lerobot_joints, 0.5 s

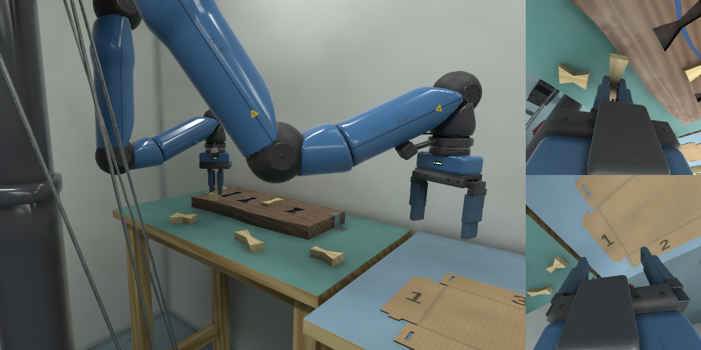R joints 16 26 88 0 -114 -16, 561 -354 159, 0 0 -100, 0 -100 0, 94. L joints 17 -11 123 1 -113 43, 346 294 96, 0 -1 -100, 87 -50 1, 16. Torso joints 791. Base. Camera 15 -753 352, 42 89 -18, 90 -43 1
{"right_j1.pos": 16.1, "right_j2.pos": 26.4, "right_j3.pos": 87.6, "right_j4.pos": 0.1, "right_j5.pos": -114.0, "right_j6.pos": -16.0, "right_grip.pos": 100, "left_j1.pos": 17.0, "left_j2.pos": -10.5, "left_j3.pos": 123.1, "left_j4.pos": 0.7, "left_j5.pos": -112.7, "left_j6.pos": 43.4, "left_grip.pos": 17, "t1.pos": 791.5, "forward.pos": 0.0, "left.pos": 0.0, "turn_left.pos": 0.0}

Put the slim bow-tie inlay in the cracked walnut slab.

{"right_j1.pos": 16.1, "right_j2.pos": 26.4, "right_j3.pos": 87.7, "right_j4.pos": 0.1, "right_j5.pos": -114.0, "right_j6.pos": -16.0, "right_grip.pos": 100, "left_j1.pos": 28.3, "left_j2.pos": 6.6, "left_j3.pos": 104.5, "left_j4.pos": 0.0, "left_j5.pos": -111.1, "left_j6.pos": 5.3, "left_grip.pos": 0, "t1.pos": 791.5, "forward.pos": 0.0, "left.pos": 0.0, "turn_left.pos": 0.0}
